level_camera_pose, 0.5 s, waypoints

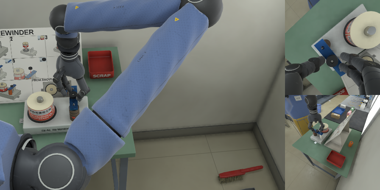R -193 1063 1030, 0 100 -1, -84 1 54, 37, tips 0 -31 177, 15 29 178, -15 28 177. Camera 1203, 5 71 70, 100 -7 0
R452766508500600499416501554037t500500500i500500500m500500500

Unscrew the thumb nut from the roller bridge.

R452766508500600500416501554028t500505500i500495500m500497501
